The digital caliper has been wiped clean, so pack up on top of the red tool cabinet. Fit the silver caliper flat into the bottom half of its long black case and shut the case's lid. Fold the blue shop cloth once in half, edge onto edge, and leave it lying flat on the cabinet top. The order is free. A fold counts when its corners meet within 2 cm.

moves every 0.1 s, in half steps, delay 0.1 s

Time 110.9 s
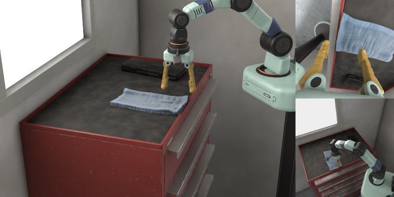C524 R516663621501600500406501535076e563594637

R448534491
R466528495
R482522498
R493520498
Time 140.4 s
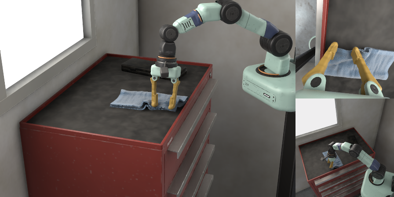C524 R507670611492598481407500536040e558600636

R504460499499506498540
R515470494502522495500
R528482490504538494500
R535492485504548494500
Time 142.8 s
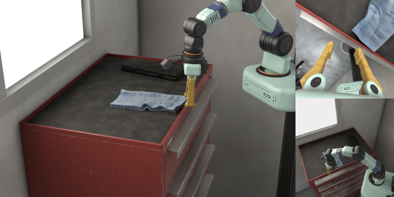C524 R525663603495600499501501600046e571590629

R416498537501474519460
R416498537501474519500
R416498539501474519500
R416498537501474519500
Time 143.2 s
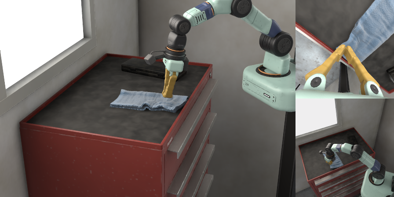C524 R507662612483598498482499598000e564594633

R418498537501474519500
R421502535501476519500
R428506531501480519500
R444518523501486515500
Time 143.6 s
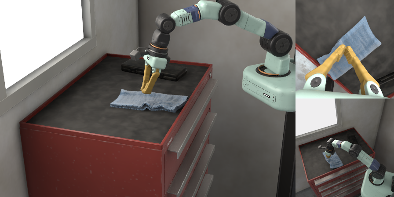C524 R489663620470595493463495593000e556604637

R462528514502492510500
R475534507500498506500
R482536504500500504500
R490530502
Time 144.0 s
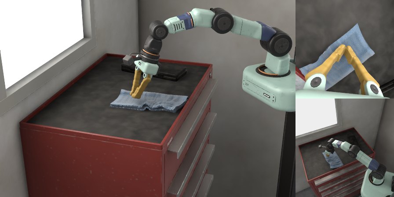C524 R483670622466594492460493592000e552610638

R494522502501500502500
R491514503500500504500
R485508506500500506500
R479504506500500511500
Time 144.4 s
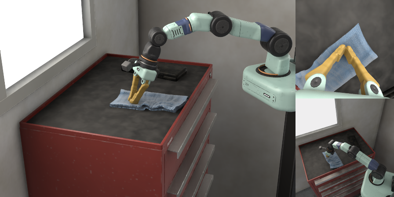C524 R481673623464593492460493592000e552611639

R475502507498500511500
R471500508498502511500
R471500508499502513500
R473500508500500513500
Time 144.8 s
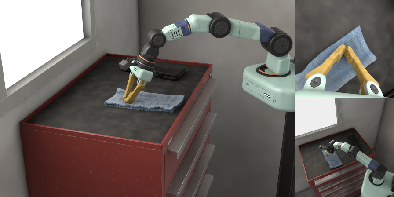C524 R476673625456589491462490592000e551613639

R479500508500500511500
R487502505
hold
hold
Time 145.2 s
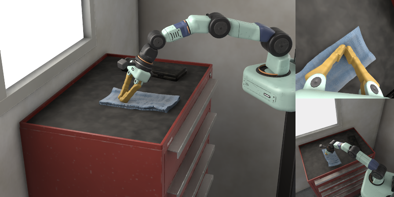C524 R473673626451587491462488592000e551613640

hold
R499490498502496499500
R503476497504494500500
R506462493504490500500
R516458490504484499540
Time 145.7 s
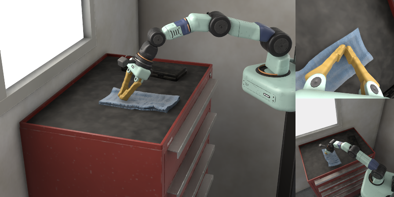C524 R473670625451587491460486590000e551612640

R531468480504472494540
R545482471504460488540
R553494465505454483540
R557500464504452482535
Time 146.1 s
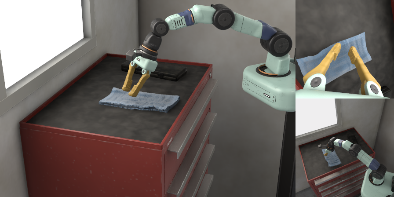C524 R482663620461590482435487575043e554605640

R558502462502452482500
R558502462502452482500
R557504464502454482500
R552508468503458484500
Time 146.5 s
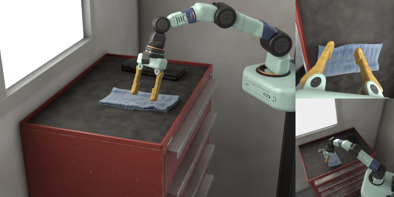C524 R492664612478594475415494552059e555604639

R537516478502472489500
R519526489500486494500
R508530497
R504530500
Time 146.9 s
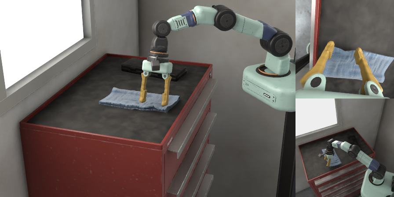C524 R499669608489596472407500536059e554606637

R503524501
R500518500
R500512500
R500510500500500500492
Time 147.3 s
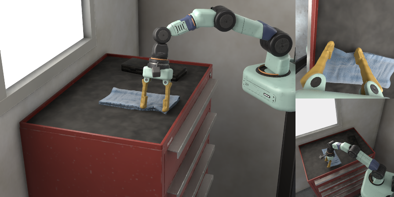C524 R499673608489595472407500536059e554607637

R498506501
R496506501502500499490
R494506502501500497490
R492506503499500498490
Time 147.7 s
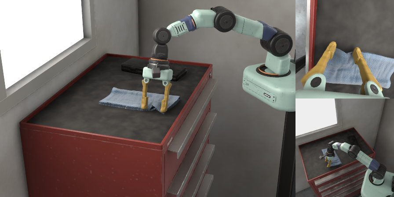C524 R499673609489596473407499536046e554607637

R491506503500500500490
R491506503500500500494
R491506503
R491504503
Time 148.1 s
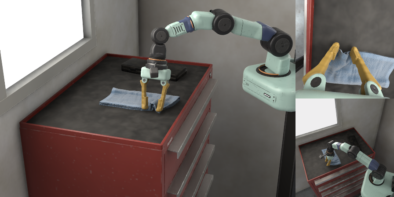C524 R497673609489595472407499536032e553610638

hold
hold
hold
R497492499
R497480499
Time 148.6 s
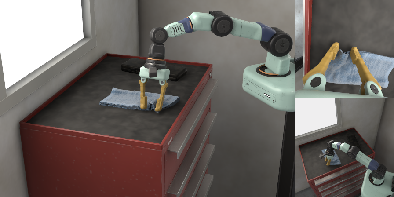C524 R497673610489596473407500536033e552611638

R503468501
R507458502499500498540
R510458498501506497540
R511464496503514497540
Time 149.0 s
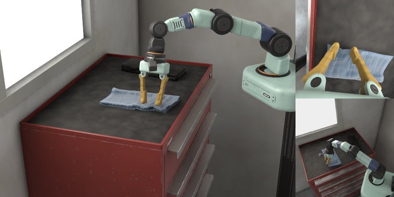C524 R497667610490596472407500536033e553609638

R522478490504530494540
R532492488505544490536
R539500486507550489500
R542502487507550489500
